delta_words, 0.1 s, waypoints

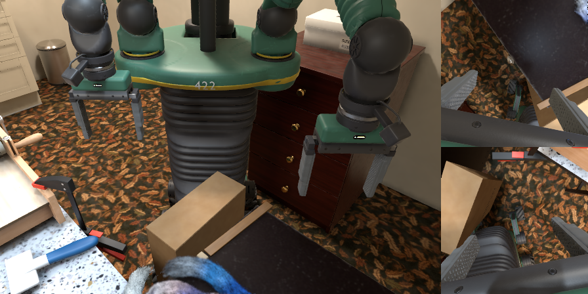R -244 402 601, -1 100 1, -100 -1 2, 110. L 211 402 420, -1 100 1, -100 -1 2, 110. Base. Camera 1302, 0 59 81, 100 0 0

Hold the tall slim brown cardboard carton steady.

R left 6 away 3 tipaway 0 L left 6 up 4 away 3 tipaway 0 B476461543
